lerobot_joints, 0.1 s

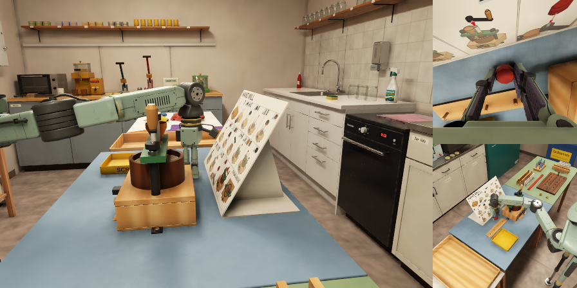R joints 49 99 -87 74 -82 96 48, 823 -126 22, 0 -1 -100, -38 -92 1, 36. Torso joints 596. Base. Camera 661 -1011 337, 25 94 -25, 96 -27 -1
{"j1.pos": 49.1, "j2.pos": 99.5, "j3.pos": -86.7, "j4.pos": 73.6, "j5.pos": -82.1, "j6.pos": 96.0, "j7.pos": 47.8, "grip.pos": 30, "t1.pos": 596.5, "forward.pos": 0.0, "left.pos": 0.0, "turn_left.pos": 0.0}

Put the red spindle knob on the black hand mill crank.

{"j1.pos": 48.6, "j2.pos": 102.3, "j3.pos": -84.6, "j4.pos": 71.4, "j5.pos": -80.3, "j6.pos": 99.1, "j7.pos": 40.5, "grip.pos": 24, "t1.pos": 596.5, "forward.pos": 0.2, "left.pos": 0.0, "turn_left.pos": 0.0}
